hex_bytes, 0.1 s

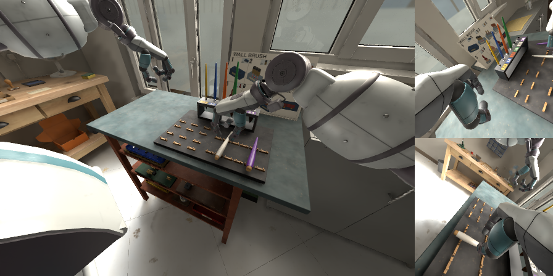R 64 305 386, -4 100 4, -88 -6 46, 14, tips 22 34 153, 23 82 155, 8 54 93. L -206 200 621, 0 100 -1, -83 -1 -56, 9, tips 24 -37 133, 27 -78 135, 9 -54 93. Camera 388, 0 64 77, 100 0 0

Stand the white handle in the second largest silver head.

8047F684380281980DE1F800800800800800800800800800800800800800800800ED3800800800800800800800800800
